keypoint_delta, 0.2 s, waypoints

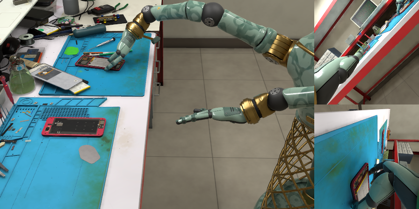R -159 630 1210, -66 73 15, -21 0 -98, 47, tips 13 0 101, 12 82 103, 5 37 62. L 120 653 843, -43 90 -1, 90 43 1, 23, tips 47 -87 62, 22 -117 85, 3 -129 86. Camera 1401, -1 55 84, 100 1 0

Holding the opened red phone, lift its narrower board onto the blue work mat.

R500500500497499485504499514t501513504i501482503m500500497 L500500500505501500497498499t500500500i501498497m500500500
